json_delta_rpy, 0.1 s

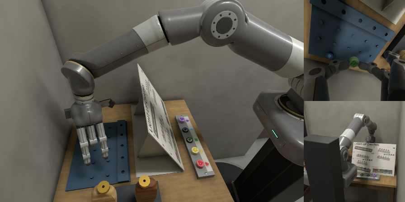R 797 75 926, 5 15 -99, -54 83 10, 22, tips 0 -25 158, 30 94 176, 0 21 160, -30 95 176. Base. Camera 559 452 1451, 2 -77 -64, -100 -6 4

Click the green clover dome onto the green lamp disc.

{"arm": {"position": {"x": -9.8, "y": -1.8, "z": 21.9}, "grip": 0.05}}
